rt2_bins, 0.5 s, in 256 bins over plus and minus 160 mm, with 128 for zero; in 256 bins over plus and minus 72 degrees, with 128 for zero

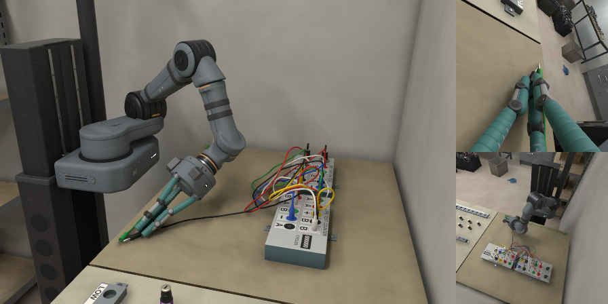R 285 -242 838, -50 -71 -50, -29 -41 87, 8. Base. Camera 668 -973 1340, -23 90 -36, 97 24 1

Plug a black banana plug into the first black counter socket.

0 127 128 137 129 125 126 255 128 128 128
